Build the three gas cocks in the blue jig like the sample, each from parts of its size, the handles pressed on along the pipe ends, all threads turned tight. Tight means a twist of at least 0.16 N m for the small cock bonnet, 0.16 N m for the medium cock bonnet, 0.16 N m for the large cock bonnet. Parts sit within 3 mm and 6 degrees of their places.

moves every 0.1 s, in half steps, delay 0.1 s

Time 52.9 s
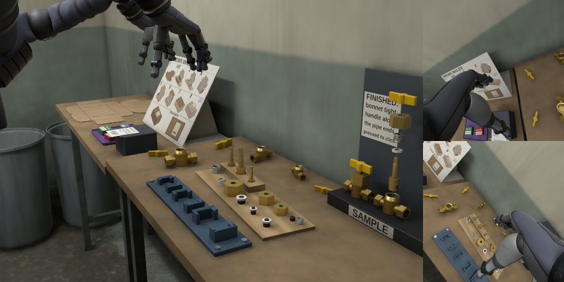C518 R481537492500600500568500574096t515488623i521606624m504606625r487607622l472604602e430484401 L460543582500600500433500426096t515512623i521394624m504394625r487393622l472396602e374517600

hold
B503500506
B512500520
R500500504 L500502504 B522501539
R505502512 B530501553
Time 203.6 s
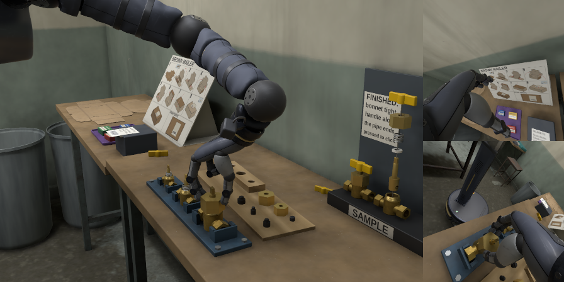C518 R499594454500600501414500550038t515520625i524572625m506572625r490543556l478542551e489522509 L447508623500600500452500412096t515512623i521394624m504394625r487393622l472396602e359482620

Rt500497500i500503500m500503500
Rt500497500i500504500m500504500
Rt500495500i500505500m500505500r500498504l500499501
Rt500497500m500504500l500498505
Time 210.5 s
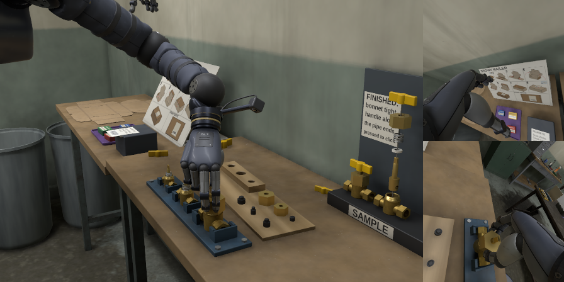C518 R499596454500600500481500402036t515521624i524572626m506572625r490542556l478542551e464532547 L447508623500600500452500412096t515512623i521394624m504394625r487393622l472396602e359482620

R502502500500606500500
R502502500502608500500
R500500500502610500500t504522495r500501499
R500502498502610500500
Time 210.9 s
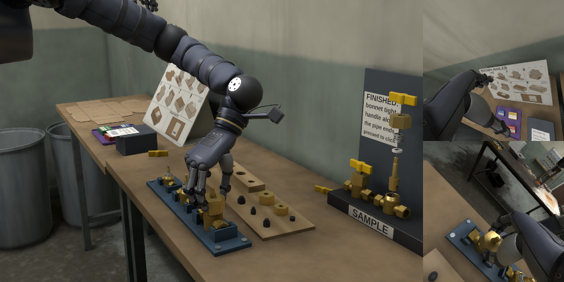C518 R499596454500600499424500435036t515521624i524572626m506572625r490542556l478542551e477527534 L447508623500600500452500412096t515512623i521394624m504394625r487393622l472396602e359482620

R500502498502608500500e551468405
R500500498500608498500e549456405
R500502498500610498500
R500502498502610498500e527462414
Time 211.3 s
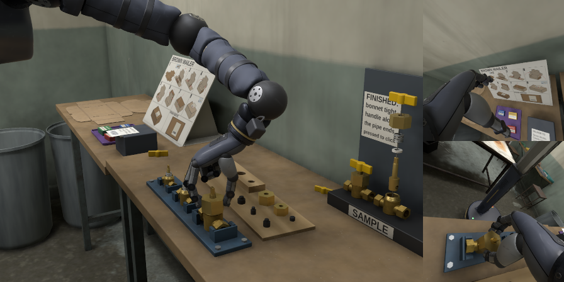C518 R499596454500600499402500521037t515521624i524572625m506572625r490543556l478542551e489520515 L447508623500600500452500412096t515512623i521394624m504394625r487393622l472396602e359482620

R500500498502610498500
R500500498500590498500
R498502498500546498500
R498500498500514498500
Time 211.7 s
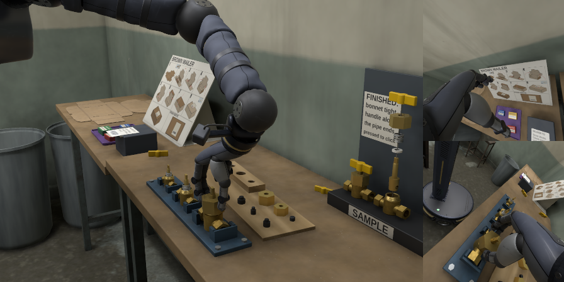C518 R500596454499600500439500580036t515521624i524572625m506572625r490543556l478542551e494513500 L447508623500600500452500412096t515512623i521394624m504394625r487393622l472396602e359482620

hold
hold
hold
Rt502518496i499491498m500492498
Rt501507499i500497499m500497499
